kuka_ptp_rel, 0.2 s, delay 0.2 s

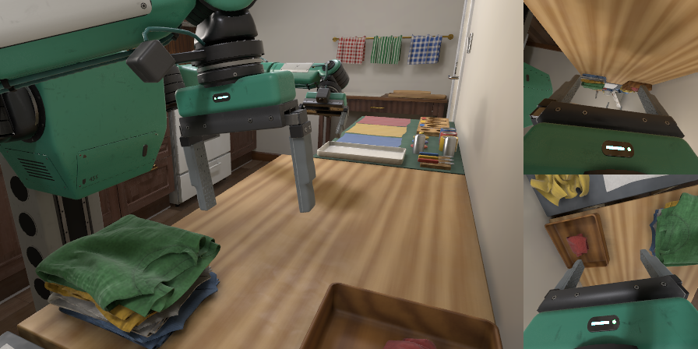R joints 102 49 -83 100 -87 98 -39, 612 -265 210, 17 0 -99, -99 0 -17, 107. L joints 111 82 -109 107 -40 71 -72, 491 346 157, 1 -77 -64, 100 1 0, 110. Torso joints 503. Base. Camera 773 -576 352, -41 85 -32, 90 43 -1

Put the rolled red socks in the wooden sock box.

R: PTP_REL {A1 0.05, A2 0.03, A3 0.05, A4 0.10, A5 0.06, A6 0.07, A7 0.09}
